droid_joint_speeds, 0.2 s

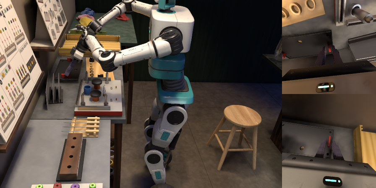R joints 94 45 -114 96 57 -47 -117, 630 -235 61, 59 6 -81, 9 -100 0, 27. L joints 70 7 -76 76 39 -85 71, 611 4 61, 50 4 -86, -9 100 0, 26. Torso joints 394. Base. Camera 219 1464 806, -3 -86 -51, -100 0 7

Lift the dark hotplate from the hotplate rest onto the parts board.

[-0.14, -0.15, 0.00, -0.28, -0.01, 0.14, -0.04, 0.79, -0.04, -0.05, -0.07, -0.24, -0.02, 0.21, -0.06, 0.80, -0.001, 0.000, 0.000, 0.00]
